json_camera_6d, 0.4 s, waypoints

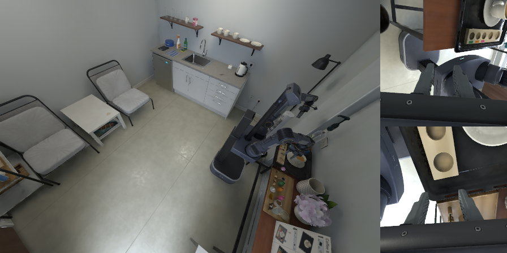R 926 279 1197, -19 70 69, 76 55 -35, 48. L 1217 -109 1426, -39 86 34, -39 18 -90, 31. Base. Camera 2167, 9 -60 -79
{"right": {"position": [0.926, 0.279, 1.197], "rotation": [0.625, -0.453, 0.636, 0.756, 0.554, -0.349], "gripper": 0.048}, "left": {"position": [1.217, -0.109, 1.426], "rotation": [0.834, 0.483, -0.265, -0.390, 0.177, -0.904], "gripper": 0.031}, "base": [0.000, 0.000, 0.000]}

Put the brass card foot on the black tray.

{"right": {"position": [0.844, 0.362, 1.106], "rotation": [0.830, -0.273, 0.487, 0.521, 0.692, -0.499], "gripper": 0.048}, "left": {"position": [1.217, -0.109, 1.426], "rotation": [0.834, 0.483, -0.266, -0.390, 0.178, -0.903], "gripper": 0.031}, "base": [0.000, 0.000, 0.000]}
